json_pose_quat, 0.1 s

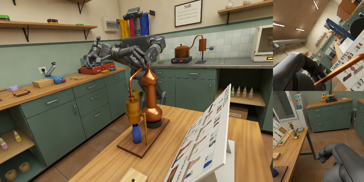R 531 -5 343, 18 70 -69, 97 -25 0, 66, tips 15 6 125, 23 87 126, 6 87 125, -10 40 66, -21 39 60. L 587 400 354, -22 67 -71, -16 -74 -65, 7, tips 15 -35 124, 25 -56 126, 6 -57 125, -10 -43 56, -22 -41 51. Base. Camera 1107 725 446, -76 -56 -33, -56 82 -11
{"right": {"position": [0.531, -0.005, 0.343], "rotation": [0.242, -0.727, -0.562, -0.311], "gripper": 0.066, "thumb": [0.015, 0.006, 0.125], "index": [0.023, 0.087, 0.126], "middle": [0.006, 0.087, 0.125], "ring": [-0.010, 0.040, 0.066], "little": [-0.021, 0.039, 0.060]}, "left": {"position": [0.587, 0.400, 0.354], "rotation": [0.357, -0.924, 0.033, 0.132], "gripper": 0.007, "thumb": [0.015, -0.035, 0.124], "index": [0.025, -0.056, 0.126], "middle": [0.006, -0.057, 0.125], "ring": [-0.010, -0.043, 0.056], "little": [-0.022, -0.041, 0.051]}, "base": [0.000, 0.000, 0.000]}

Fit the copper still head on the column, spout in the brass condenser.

{"right": {"rotation": [0.241, -0.727, -0.563, -0.311], "little": [-0.021, 0.039, 0.059]}, "left": {"position": [0.587, 0.400, 0.348], "rotation": [0.357, -0.924, 0.033, 0.133], "gripper": 0.000, "thumb": [0.018, -0.056, 0.116], "index": [0.022, -0.044, 0.121], "middle": [0.005, -0.049, 0.121], "little": [-0.021, -0.041, 0.052]}}
